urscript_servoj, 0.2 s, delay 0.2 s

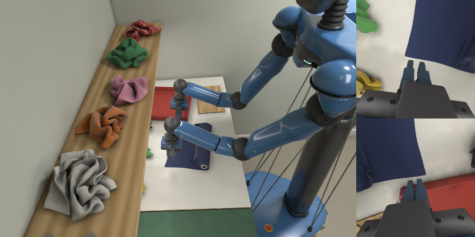R joints 6 23 91 0 -106 -90, 586 -273 835, 13 -2 -99, 99 -12 13, 7. L joints -21 34 72 -2 -99 -77, 622 19 835, 13 -1 -99, -98 12 -13, 11. Torso joints 619. Base. Camera 497 844 1855, 6 -73 -68, -100 -1 -8
servoj([0.1130, 0.4009, 1.5834, -0.0010, -1.8565, -1.5676]) # right
rq_move(236) # right
servoj([-0.3616, 0.5974, 1.2563, -0.0340, -1.7317, -1.3399]) # left
rq_move(224) # left
set_torso([0.619])
set_base([0.000, 0.000, 0.0000])

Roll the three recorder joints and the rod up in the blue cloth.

servoj([0.1128, 0.4727, 1.3834, 0.0017, -1.8221, -1.5660]) # right
rq_move(141) # right
servoj([-0.3470, 0.6953, 1.0008, -0.0117, -1.6610, -1.3484]) # left
rq_move(143) # left
set_base([0.000, 0.000, 0.0004])
